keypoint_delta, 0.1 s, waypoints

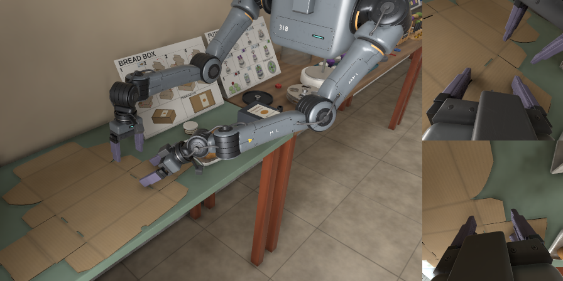R -265 679 938, -6 100 -5, 67 7 74, 79. L -184 699 864, -78 61 12, 15 0 99, 94. Camera 1520, 1 56 83, 100 -1 0

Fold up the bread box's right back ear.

R505521494488498510489498510 L503508502503503498505504497
